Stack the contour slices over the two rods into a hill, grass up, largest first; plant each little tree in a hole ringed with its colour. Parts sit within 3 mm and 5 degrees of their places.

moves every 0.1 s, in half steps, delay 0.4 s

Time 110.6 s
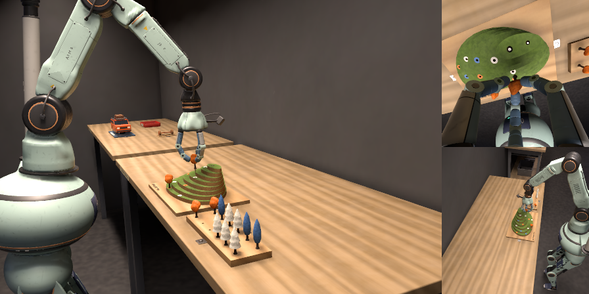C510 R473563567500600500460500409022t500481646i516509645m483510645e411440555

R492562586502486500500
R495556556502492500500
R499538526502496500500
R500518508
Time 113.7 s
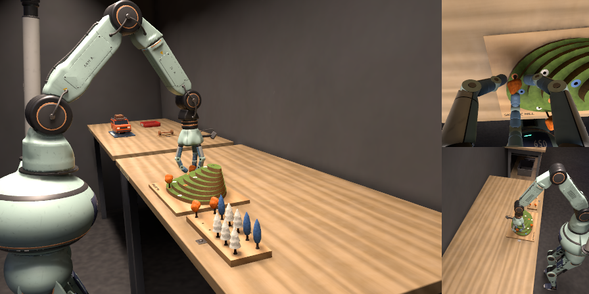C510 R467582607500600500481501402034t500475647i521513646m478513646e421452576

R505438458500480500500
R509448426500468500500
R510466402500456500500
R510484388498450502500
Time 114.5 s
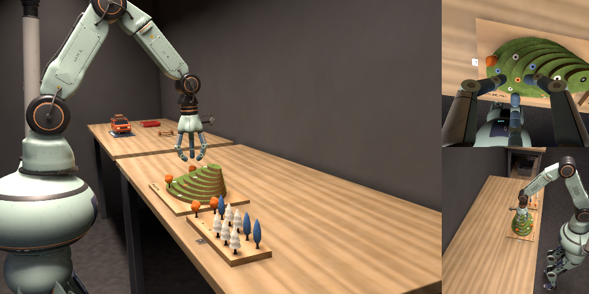C510 R469568588501600501510501401035t500474646i522513646m478513646e414443565

R512502382498446500500
R512500380498444500500
R512500382498446500500
R512502380498446500500
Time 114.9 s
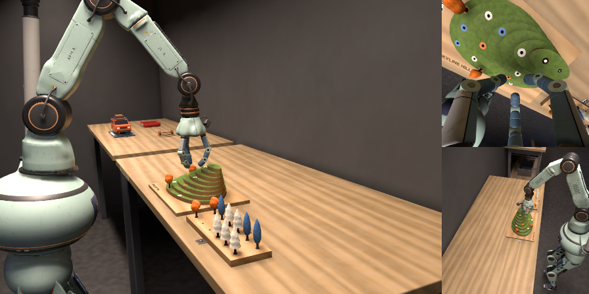C510 R472567562500600501548501412035t500474646i522513646m478513646e413441554

R512506384498448500500
R512524394498452498500
R508546412498458500500
R507562440498472500500
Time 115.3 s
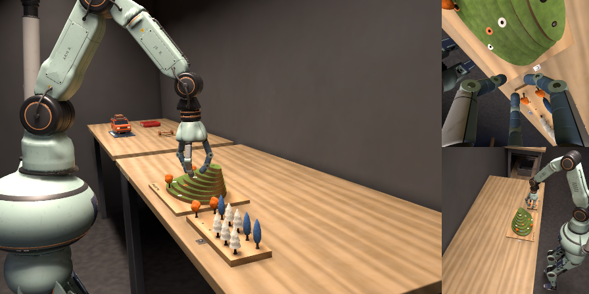C510 R475567535500600501579501439035t500474646i522513646m478513646e415442544

R505566468498486500500
R502552488498494500500
R500534498
R498518502
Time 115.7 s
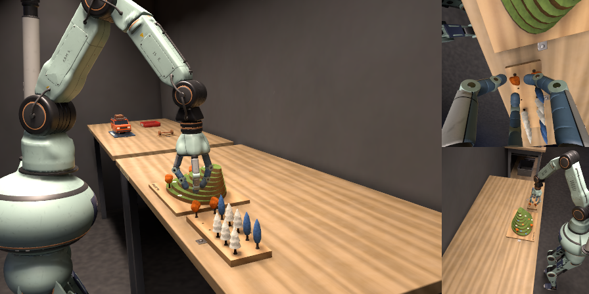C510 R477574514500600501595500469035t500474646i522513646m478513646e421446534

hold
R500500500
hold
hold
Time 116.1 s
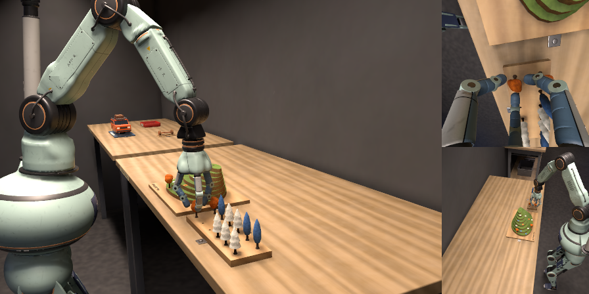C510 R477584511500600500596500473035t500474646i522513646m478513646e429452530

hold
Rt500511500i491495500m510495500
Rt500503499i496498499m504498499
Rt500503500i497498500m503498500
Rt500502499i498499499m503499499
Rt500507498i492496497m508496497
Rt500511496i487493494m513493494
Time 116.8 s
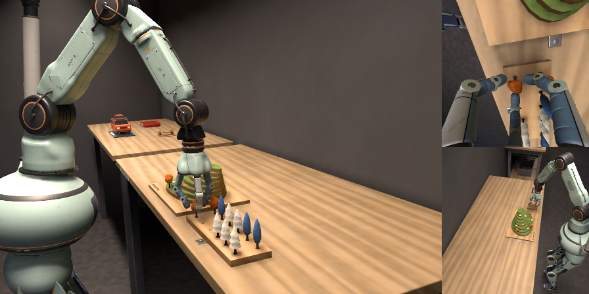C510 R477585511500600500596500473032t500476647i521512647m479512647e429453530

Rt500511496i486492493m514491493
hold
hold
R500486500
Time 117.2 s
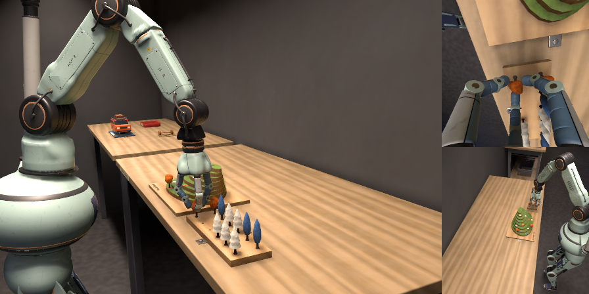C510 R477585511500600500596500473024t500480646i518510646m482510646e429453530

R500472504500498500500
R496456518500492498500
R491446538500486500500
R485456564500476500500
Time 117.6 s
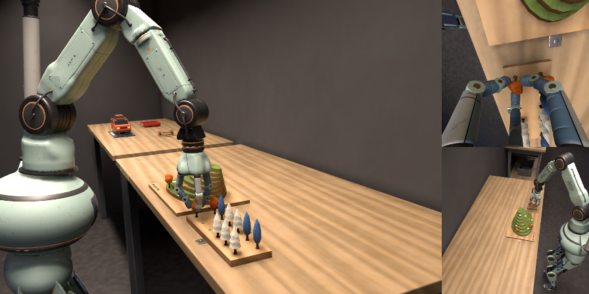C510 R477585511500600500596500473022t500482646i517509646m483510646e429453530

R480474586500466500500
R478488600500462500500
R476496606500460498500
R476498606500458498500i486494494
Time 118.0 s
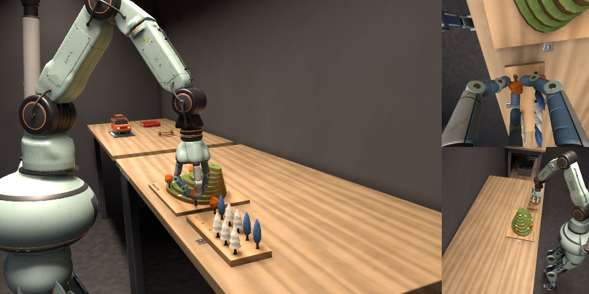C510 R476576515501600500598499478022t500482646i516509646m483510646e423447534

R476500606500458500500
R478500600500462500500
R480500588502468500500
R485500564502476500500
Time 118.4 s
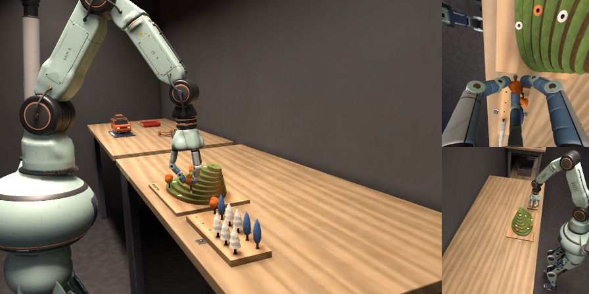C510 R471572536502600499600498506022t500482646i516509646m483510646e416442544

R491500540502484500500
R496500518502492500500
hold
hold
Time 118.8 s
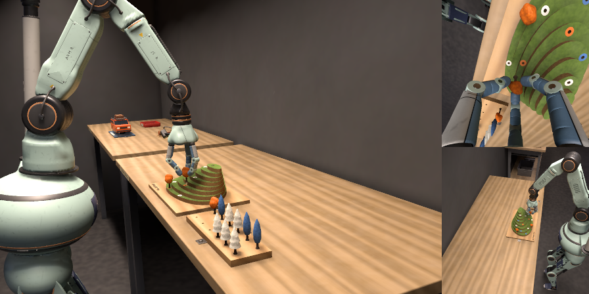C510 R466572558502600499594498534022t500482646i516509646m483510646e412440553

R500506498
R500512498
R500514498
R500512500
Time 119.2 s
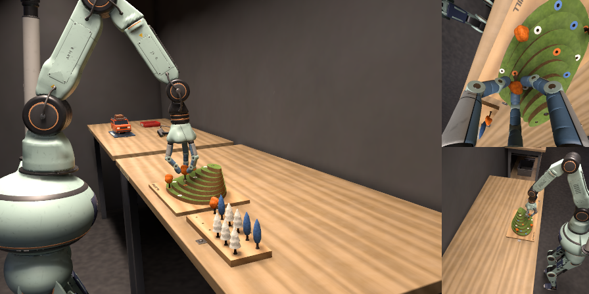C510 R465572564503600500591498542022t500482646i516509646m483510646e412440554

R500508500
hold
R500500500
hold
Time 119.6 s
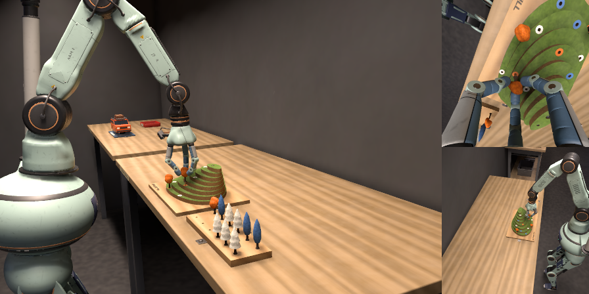C510 R465574563502600500591498541022t500482646i516509646m483510646e413441555

hold
R500506500
R500510500t500507497i490496496m510494495
Rt500503499i496499499m504498499
Rt500499500i501500500m499500500
R500500500t500497500i503501500m497501500
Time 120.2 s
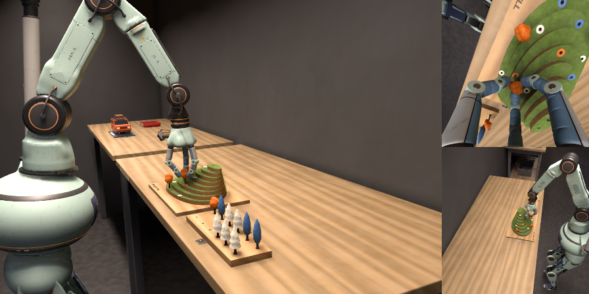C510 R465575563503600500591498541022t500482646i516509646m483510646e414442555

Rt500495500i504502500m496502500
Rt500494500i505503500m495503500
Rm497502500
Rt500498500
